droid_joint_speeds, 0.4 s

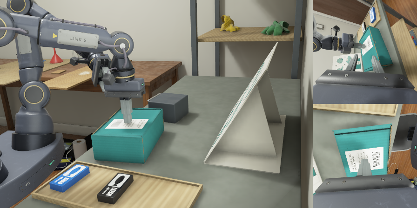R joints -46 45 -23 71 -1 76 120, 495 21 896, 0 0 -100, -100 3 0, 0. L joints 29 -9 16 130 64 48 165, 393 140 961, 55 -72 -43, -37 25 -89, 42. Torso joints 358. Base. Camera 820 -833 1237, -25 92 -31, 97 24 -6

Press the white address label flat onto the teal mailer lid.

[-0.02, -0.02, 0.00, 0.03, 0.00, -0.01, 0.01, 0.99, 0.04, -0.15, -0.09, -0.09, -0.16, 0.16, -0.09, 0.59, 0.000, 0.000, 0.000, 0.000]
